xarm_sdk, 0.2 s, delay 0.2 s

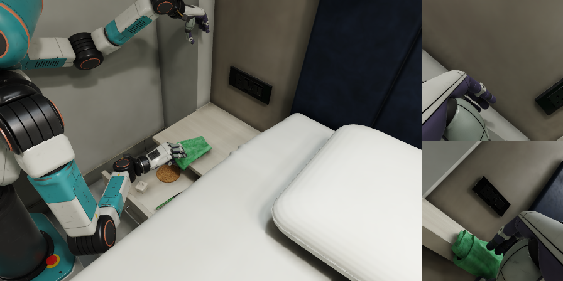R 597 -108 129, 74 -18 -65, 63 -16 76, 41, tips 15 17 122, 21 72 123, 4 74 123, -13 73 119, -28 76 108. L 819 1 512, 26 0 -97, -97 0 -26, 59, tips 15 -10 122, 21 -85 123, 4 -85 123, -13 -86 120, -27 -87 105. Camera 28 -778 1035, 55 48 -69, 69 -73 4
right.set_servo_cartesian([596.5, -108.4, 128.9, 130.2, -0.2, 76.2])
right.set_gripper_position(377)
right.move_thumb(15.0, 16.8, 122.4)
right.move_index(20.5, 71.9, 123.2)
right.move_middle(4.2, 74.2, 122.9)
right.move_ring(-12.8, 72.8, 119.4)
right.move_little(-28.1, 75.6, 107.6)
left.set_servo_cartesian([819.4, 0.6, 512.4, -165.2, 0.1, -89.8])
left.set_gripper_position(543)
left.move_thumb(15.2, -10.5, 122.1)
left.move_index(20.9, -84.9, 123.1)
left.move_middle(4.1, -85.0, 122.7)
left.move_ring(-12.7, -85.7, 119.6)
left.move_little(-27.3, -86.7, 105.0)

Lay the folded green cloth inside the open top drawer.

right.set_servo_cartesian([596.6, -108.6, 129.3, 129.9, -0.3, 76.2])
right.set_gripper_position(333)
right.move_thumb(15.0, 21.3, 121.9)
right.move_index(21.5, 72.7, 123.2)
right.move_middle(4.1, 73.7, 122.8)
right.move_ring(-12.4, 73.8, 119.4)
right.move_little(-26.9, 75.7, 107.4)
left.set_servo_cartesian([819.5, 0.6, 512.3, -165.2, 0.1, -89.8])
left.set_gripper_position(544)
left.move_thumb(15.3, -10.5, 122.1)
left.move_index(20.6, -84.7, 122.8)
left.move_middle(3.9, -84.5, 123.0)
left.move_ring(-12.7, -85.7, 119.7)
left.move_little(-27.3, -86.7, 104.7)
